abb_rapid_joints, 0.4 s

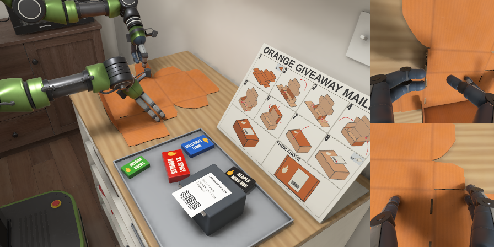R joints -3 4 87 43 -70 67, 590 -127 20, 52 2 -85, 11 -99 4, 126, tips 0 -75 146, 12 74 147, -12 73 147. L joints -1 30 58 53 -89 89, 640 94 65, 0 -23 -97, -1 -97 23, 36, tips 0 34 130, 12 -19 124, -12 -19 124. Torso joints 731. Base. Camera 332 -964 624, 34 71 -62, 91 -43 1
T_ROB_R: MoveAbsJ [-2.5,3.7,87.5,42.8,-70.2,66.6], vmax, fine, tool0;
T_ROB_R: g_MoveTo 126.1;
T_ROB_R: Set_thumb [0.0,-75.1,145.5];
T_ROB_R: Set_index [11.5,73.7,146.7];
T_ROB_R: Set_middle [-11.5,72.6,147.0];
T_ROB_L: MoveAbsJ [-0.9,30.4,58.2,53.1,-88.6,89.3], vmax, fine, tool0;
T_ROB_L: g_MoveTo 35.5;
T_ROB_L: Set_thumb [0.0,33.7,129.8];
T_ROB_L: Set_index [11.5,-18.9,123.6];
T_ROB_L: Set_middle [-11.5,-18.9,123.5];
Set_torso [731.3];
Set_base [0.0,0.0,0.0];

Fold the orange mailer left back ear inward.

T_ROB_R: MoveAbsJ [-3.4,4.0,84.7,41.0,-68.6,66.2], vmax, fine, tool0;
T_ROB_R: g_MoveTo 116.7;
T_ROB_R: Set_thumb [0.0,-63.9,149.3];
T_ROB_R: Set_index [11.5,73.6,146.7];
T_ROB_R: Set_middle [-11.5,50.4,152.5];
T_ROB_L: MoveAbsJ [-8.1,32.1,53.2,50.2,-81.2,91.7], vmax, fine, tool0;
T_ROB_L: g_MoveTo 43.9;
T_ROB_L: Set_thumb [0.0,33.6,129.9];
T_ROB_L: Set_index [11.5,-29.5,131.6];
T_ROB_L: Set_middle [-11.5,-28.3,131.1];
Set_torso [729.4];
Set_base [0.1,-0.3,0.0];
